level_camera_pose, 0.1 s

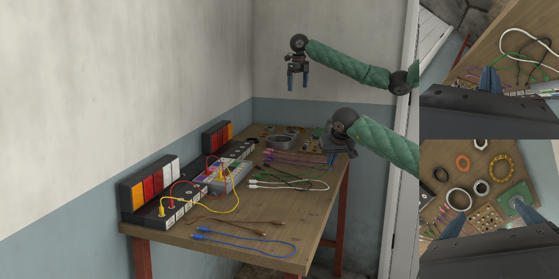R 419 349 1950, 0 100 0, 74 0 67, 110. L 419 519 1359, -4 87 50, -100 0 -8, 2. Camera 604, -1 30 96, 100 3 0
R605587737500600500574500567110 L605630590496587550400500492002

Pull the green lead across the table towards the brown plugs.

L603616590504587550400500508000
